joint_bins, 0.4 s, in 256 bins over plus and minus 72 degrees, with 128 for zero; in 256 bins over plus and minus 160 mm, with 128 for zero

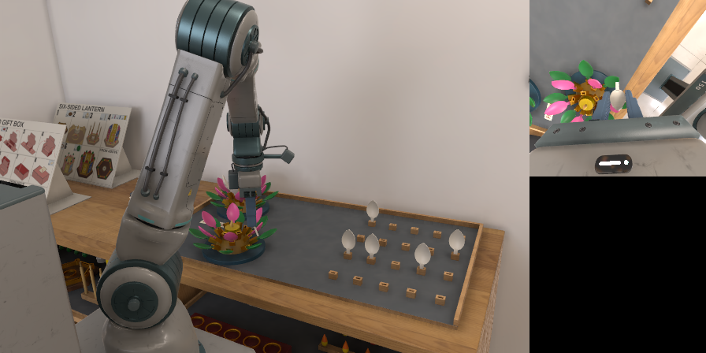R joints 55 21 71 124 -24 52 -94, 433 43 131, -1 1 -100, -82 -57 0, 27. Torso joints 462. Base. Camera -364 -496 568, 80 50 -33, 51 -86 -5

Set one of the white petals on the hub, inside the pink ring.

120 137 145 129 111 132 90 54 129 128 128 128
